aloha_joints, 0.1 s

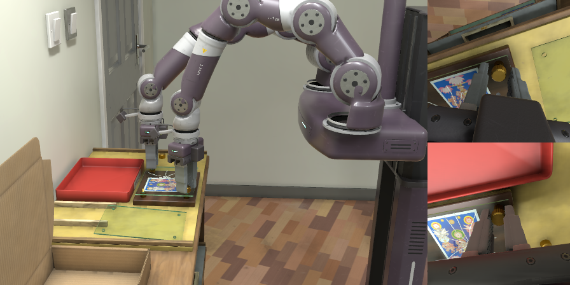R joints -13 56 26 52 0 46 -166, 562 -78 62, -1 0 -100, -2 -100 0, 19. L joints -15 39 30 88 0 24 166, 449 85 63, -1 0 -100, 49 87 0, 31. Torso joints 751. Base. Camera 338 1366 613, 3 -95 -32, -100 -4 1
[-0.262, 0.684, 0.519, 1.528, -0.002, 0.413, 2.891, 0.33, -0.220, 0.985, 0.448, 0.907, -0.006, 0.807, -2.897, 0.21, 0.751, 0.000, 0.000, 0.000]

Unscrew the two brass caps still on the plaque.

[-0.262, 0.684, 0.519, 1.528, -0.004, 0.412, 2.891, 0.33, -0.221, 0.984, 0.449, 0.908, -0.005, 0.807, -2.893, 0.34, 0.751, 0.000, 0.000, 0.000]
